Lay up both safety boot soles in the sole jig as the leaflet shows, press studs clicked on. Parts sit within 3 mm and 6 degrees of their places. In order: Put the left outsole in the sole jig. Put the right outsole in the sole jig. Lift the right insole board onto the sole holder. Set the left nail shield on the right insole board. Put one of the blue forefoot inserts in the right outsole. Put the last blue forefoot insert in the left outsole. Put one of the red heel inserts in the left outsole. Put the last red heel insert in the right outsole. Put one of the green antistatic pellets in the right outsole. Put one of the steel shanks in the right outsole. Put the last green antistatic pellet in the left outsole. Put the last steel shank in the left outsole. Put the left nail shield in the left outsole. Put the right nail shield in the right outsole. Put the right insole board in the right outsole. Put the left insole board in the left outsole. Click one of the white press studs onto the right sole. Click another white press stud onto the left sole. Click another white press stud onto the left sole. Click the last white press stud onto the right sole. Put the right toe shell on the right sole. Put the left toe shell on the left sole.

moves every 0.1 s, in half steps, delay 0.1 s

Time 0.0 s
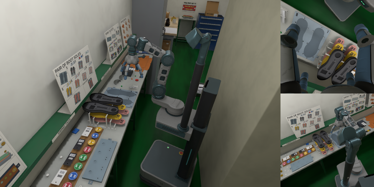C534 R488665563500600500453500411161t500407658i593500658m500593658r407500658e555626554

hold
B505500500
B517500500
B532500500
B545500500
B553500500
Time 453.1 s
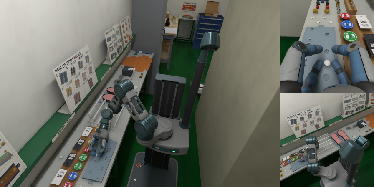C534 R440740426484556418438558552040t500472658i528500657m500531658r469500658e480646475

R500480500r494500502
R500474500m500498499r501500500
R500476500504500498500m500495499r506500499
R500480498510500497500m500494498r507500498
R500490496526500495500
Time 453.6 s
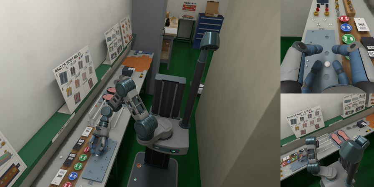C534 R440735426484558420439557554041t500472658i528500657m500531658r469500658e483641471

R500496496542500492500
R500498496554498491500
R500498496560500489500
R500500496562500489500
R498500494562500489500
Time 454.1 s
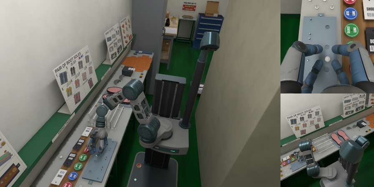C534 R440735426491588454442533575039t500472658i528500657m500529657r471500657e497632448

R498500494560500489500
R498500494560500491500
R500500494550500493500
R500500494536500494500
R500500500520500497500
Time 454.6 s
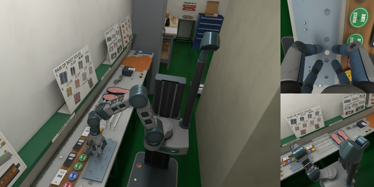C534 R440736426499600496444503583039t500472658i528500657m500529657r471500657e501632433

hold
hold
hold
hold
hold
R500520502t500501500m500499500r501500500
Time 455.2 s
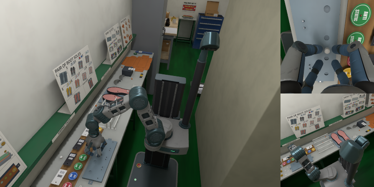C534 R440736426499600499444500583039t500472658i528500657m500529657r471500657e501632432

R500538504t500509497i488500496m500487495r513500495
R500542504t500504500i496500500m500496500r504500500
R500534502t500510496i486500494m500485494r515500494
R500518502t500498501i502500502m500503502r497500502
R500506500
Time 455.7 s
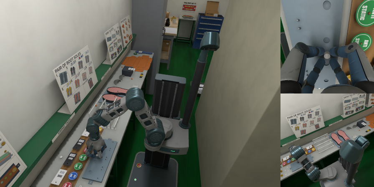C534 R440744427500600500444500583019t500480655i518500654m500518654r482500654e496634432

R500500500
hold
Rt500499501i502500501
Rt500510501i490500501m500490501r510500501
Rt500502500i496500499m500497499r503500499
Rt500506497i490500496m500491496r509500496
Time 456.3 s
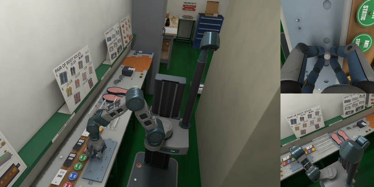C534 R440744427499600499444500583019t500481658i519500658m500519658r481500657e497634432

Rt500507497i489500495m500489496r510500496
Rt500507498m500490497
Rm500493498
Rr508500497
hold
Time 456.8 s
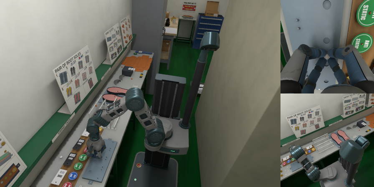C534 R440744427499600499444500583012t500484656i515500656m500515656r484500656e497634432

hold
R500484502
R502470508500498500500
R511466525500492500500
R518470547500486498500
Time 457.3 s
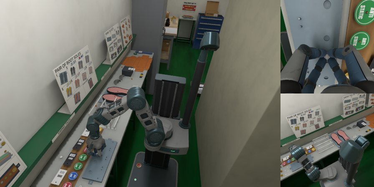C534 R441739429499600499442500581012t500484656i515500656m500515656r484500657e500632433

R528470579502476498500
R537470602502468500500
R544468614500464500500
R544466616500462498500
R542468618502462498500
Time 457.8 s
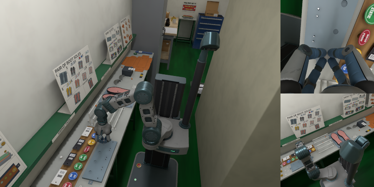C534 R450731454499600499422500562012t500484656i515500656m500515656r484500657e510627441

R542470620502462498500
R540474622500462498500
R538480624500462498500
R533486627502462498500
R529490627502460498500
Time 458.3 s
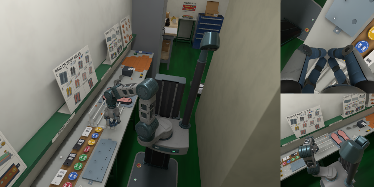C534 R460725486499600499405500532012t500484656i515500656m500515656r484500657e512626448

R527496627502460500500
R525498629502460500500
R525498629502460500500
R523498627502458500500
R523500627502458500500t500503499r509500496
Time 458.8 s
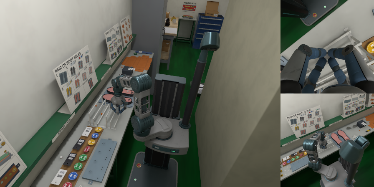C534 R467724519499600499400499496012t500484656i515500656m500515656r484500657e503627465

R525500627502460500500
R523500627502460500500
R519500627502462500500e479522595
R511502630502464500500e479528601
R503506628502468500500e479534605
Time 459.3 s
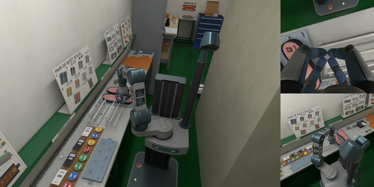C534 R472724552500600499408500462012t500484656i515500656m500515656r485500657e497632491

R492510625502472500500
R488512617502476500500
R487512593502482502500
R489512565502488502500
R492516534
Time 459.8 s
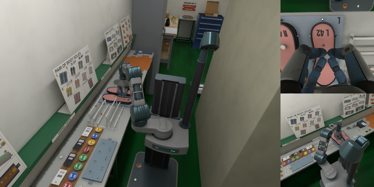C534 R470727579500600499417500445012t500484656i515500656m500515656r485500657e493641514

R497522512
R498516502
hold
hold
hold
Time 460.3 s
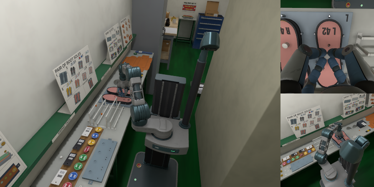C534 R470730581500600500417500444012t500484656i515500656m500515656r485500657e493642516

R506514494
R512528491
R514532491i493501497r509501495
R510524493
R506514494500500498500
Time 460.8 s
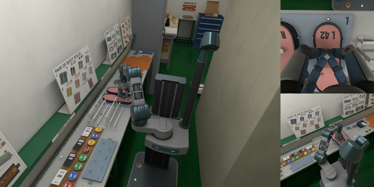C534 R472736579500600500417500444012t500484656i515500657m500515656r485500656e493643516

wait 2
R500500500
hold
R500502500t500508496i486501492m501486492r516501491
R500506502t500514492i476501486m501477486r524501484
R502512502t500516491i473501483m501474483r527501481
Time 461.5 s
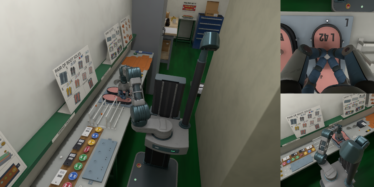C534 R472737579500600500417500444011t500485656i515500656m500514656r485500656e493643516

R502512500i474501483
R502512500i474501483m501475484r527501482
R502512500i474501483r527501482
Ri474501483m501475483r527501482
R502502500500500502500
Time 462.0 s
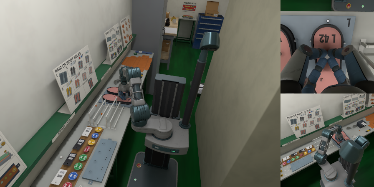C534 R472739579500600500417500444010t500485656i514500656m500514655r486500655e492644517

R500500500500500500500
Ri474501483m501475484r526501482
hold
hold
hold
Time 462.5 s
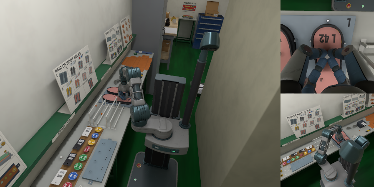C534 R472739579500600500417500444010t500485656i514500656m500514655r486500655e492644517

hold
Rt500508496i486500493m501487493r514500492
Rt500501500i499500500m500501500r500500501
Rt500498500i502500500m500502500r498500500
Rt500496500i503500500m500503500r497500500
Rr498500499
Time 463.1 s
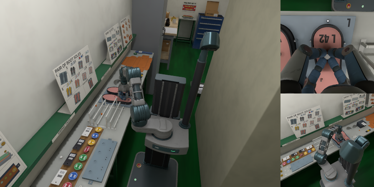C534 R472739579500600500417500444014t500483656i516500657m500516656r484500656e492644517

hold
Ri503500500m500502500r498500500
Rt500498501i503500500m500503501r497500501
R502494500i504500500m500504501r497500501
R502486498t500497501m500503501r497500501
R502482498500500502500i502500501
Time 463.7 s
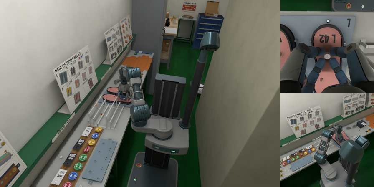C534 R473738579500600500417500444023t500479657i521500657m500521657r480500656e493643516

R500480498r498500501
R500484500m500501501
hold
R500498500
hold
hold
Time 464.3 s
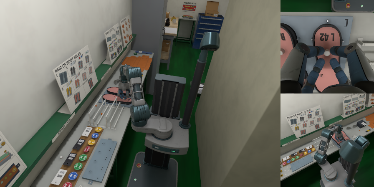C534 R473735579499600500417500444026t500478657i523500658m500522658r478500657e493642515

Rt500504500i495500500m500494500r505500500
hold
Rt500504500i495500500m500494500r505500500
Rt500505500i494500500m500494500r505500500
Ri495500500m500494500r505500500
Rt500505500i494500500m500494500r505500500
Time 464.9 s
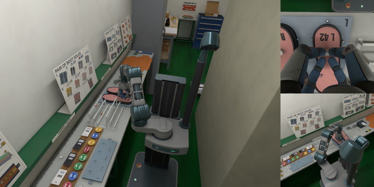C534 R473735579499600500417500444012t500484657i516500658m500515658r484500657e493642515

Rt500505500i494500500m500494500r505500500
Rt500505500i494500500m500494500r505500500
Rt500505500i493500499m500494499r506500500
Rt500506499r507500499
Rt500503499i494500497m500493497r505500498
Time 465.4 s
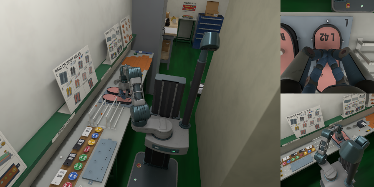C534 R473735579499600500417500444003t500489659i512500659m500511660r488500659e493642515

Rt500506497i490500495m500490495r509500495
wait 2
R500502500
R500508500
R500512500r508500496
R500512500
R500510500t500505497m500491495
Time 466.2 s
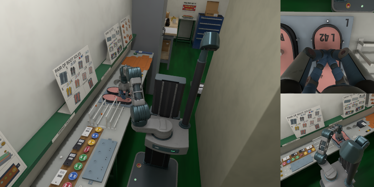C534 R472737579499600500417500444002t500490658i511500659m500510659r489500659e493643516

R500514500t500512494i481500489m500481489r518500490
R500518500t500517490i472500482m500471482r527500483
R502520498t500514493i477500487m500477487r521500488
R502524500t500510495i482500491m500483491r516500492
R502522500i481500490m500482490r517500491
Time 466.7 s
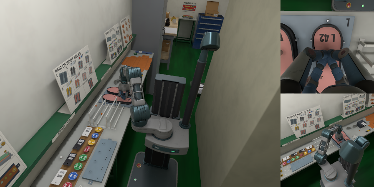C534 R472737579499600501417500444000t500490658i510500659m500509659r490500658e493643516

R502516500m500481490
R502512500t500507497i488500494m500487494r511500495
R502508500498500498500
R502506500t500508496i486500493m500486493r512500494
R502506500i485500492m500485492r514500492
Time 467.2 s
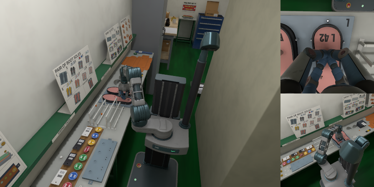C534 R472737579499600500417500444001t500490658i511500659m500510659r489500659e493643516

Rt500509495i483500491m500484491r515500492
Rt500510494i482500490m500483490r516500491
Rt500511494i481500489m500481489r517500490
R502504500r518500490
R502488498t500503497i490500493m500490493r509500494
R504466496t500487500i509500498m500510498r491500498
R507450482t500477501i523500499m500524499r477500499
R510444463t500482499i524500499m500525499r476500499
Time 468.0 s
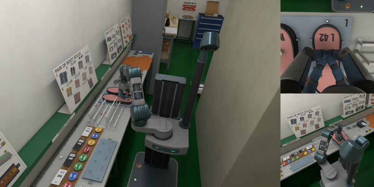C534 R473733578500600500417500444011t500484657i514500658m500513658r486500657e494640513

R517442433t500485500i518500500r482500500
R521440407500502500500
R512450385
R500466374
R487484368
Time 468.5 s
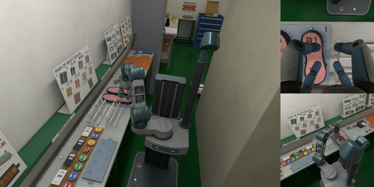C534 R476719557499600501417500445052t500464658i536500658m500536657r464500657e499630488

R479494367
R475498367
R473500367
R473500367
R475500367
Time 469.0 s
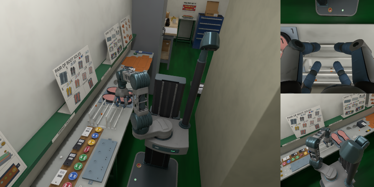C534 R470718522499600501417500445053t500464658i536500658m500536657r464500657e505626461

R475500367
R473500367
R471500369
R467502370
R456508376
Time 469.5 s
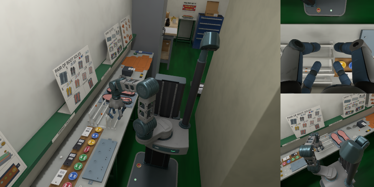C534 R463718488500600501417500445053t500464658i536500658m500536657r464500657e516626444

R442516381
R426522392
R415526400
R407530407
R403534411
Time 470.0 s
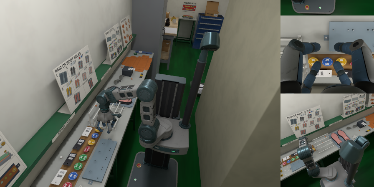C534 R446722459501600501417501445053t500464658i536500658m500536657r464500657e507628442

R406534415
R410532419
R427528434
R448526455
R471526477
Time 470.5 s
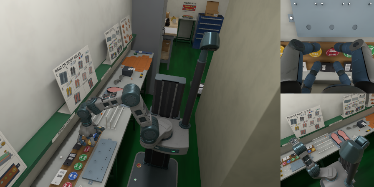C534 R424731439501600501417501445053t500464658i536500658m500536657r464500657e488635439

R486526493
R494518500
hold
hold
hold
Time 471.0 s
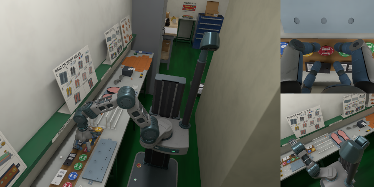C534 R421735437500600500417500445053t500464658i536500658m500536657r464500657e485636439

hold
R498512504
R496524508
R496528508
R500524504
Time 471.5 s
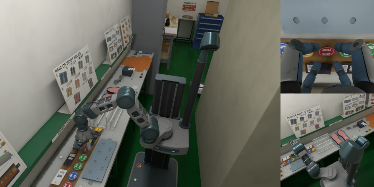C534 R421738438500600500417500444053t500464658i536500658m500536657r464500657e484637439

R502520500
R502518500
R498516500
R498514500
R498512500
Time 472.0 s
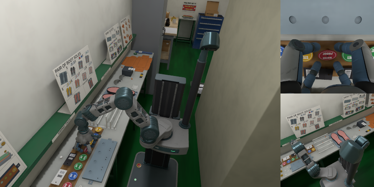C534 R421743438500600500417500445053t500464658i536500658m500536657r464500657e481639439

R500510500
R500508500
hold
R502502500
R504500500
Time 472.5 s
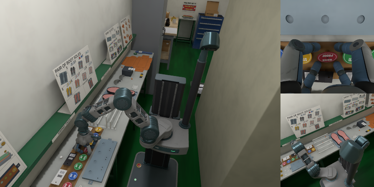C534 R421745438500600500417500445053t500464658i536500658m500536657r464500657e481639439

R504500500
R504500500
hold
R502500500
hold
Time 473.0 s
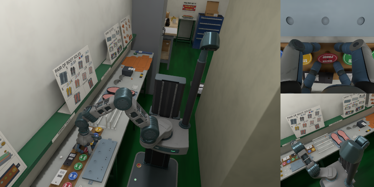C534 R422745438500600500417500445053t500464658i536500658m500536657r464500657e481639439

hold
R502500500
R504500498
hold
R502500500
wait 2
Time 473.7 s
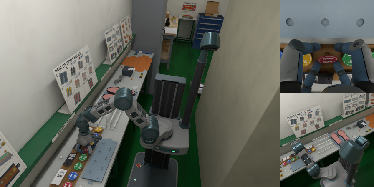C534 R422745438500600500417500445053t500464658i536500658m500536657r464500657e482639439

hold
hold
hold
hold
R502500500
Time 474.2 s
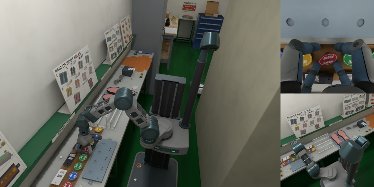C534 R422745438500600500417500445053t500464658i536500658m500536657r464500657e482639439

hold
R504500502
hold
R502500502
hold
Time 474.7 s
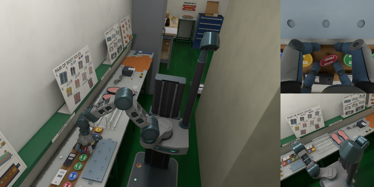C534 R423745438500600500417500445053t500464658i536500658m500536657r464500657e482639439

hold
hold
R498500498t500498500i502500500m500502500r498500500
R494500498
R492500498
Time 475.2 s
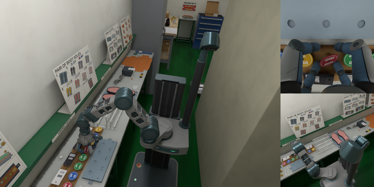C534 R423745438500600500417500444055t500463658i537500658m500537657r463500657e482639439

R492498498
R494496498
R494496498
R496494500
R498492500
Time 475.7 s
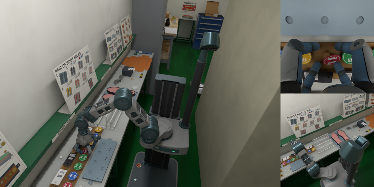C534 R421745438500600500417500445057t500462658i538500658m500538657r462500657e481639439

hold
hold
hold
R500500500498500498500t500503499i496500499m500497499r503500499
R498500500496500498500t500504499i494500499m500495499r505500499
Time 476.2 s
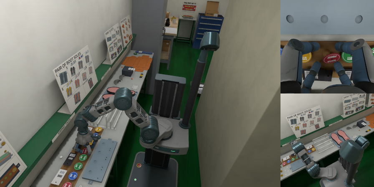C534 R421744438500600500417500445056t500463658i537500658m500537657r463500657e481639439

R496502500494498498500t500502500i497500500m500498500r502500500
R494504498490496497500t500503499i496500499m500497499r504500499
R494504498490494497500t500501500i499500500m500499500r501500500
R492502500490494497500t500500501i501500501m500500501r500500501
R494502498490496499500t500499501i502500501
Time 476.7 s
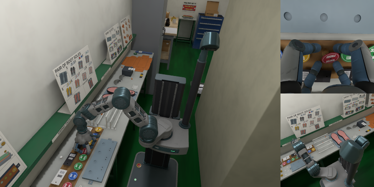C534 R419744437503600492419498442049t500466657i533500657m500534657r466500657e478640443

R494502498492498498500
R496502500496498498500i501500500
hold
hold
hold
